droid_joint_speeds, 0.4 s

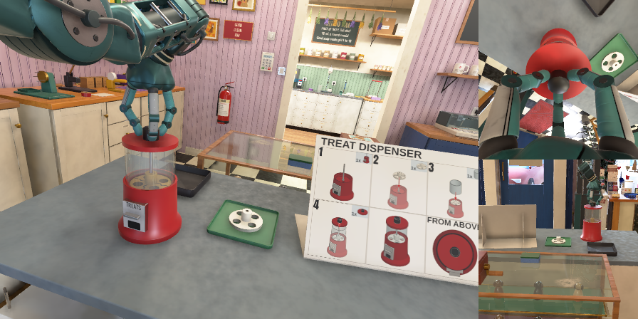R joints 0 64 44 42 -112 91, 645 66 247, 0 0 -100, 24 -97 0, 34, tips 0 -25 152, 23 13 152, -22 13 152. Torso joints 777. Base. Camera 184 -288 410, 90 28 -35, 34 -93 12

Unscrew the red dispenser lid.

[0.00, 0.00, 0.00, 0.00, 0.00, 0.00, 0.68, 0.000, -0.012, 0.002, 0.010, 0.006, 0.002, -0.014, 0.006, 0.002, 0.000, 0.000, 0.000, 0.000]
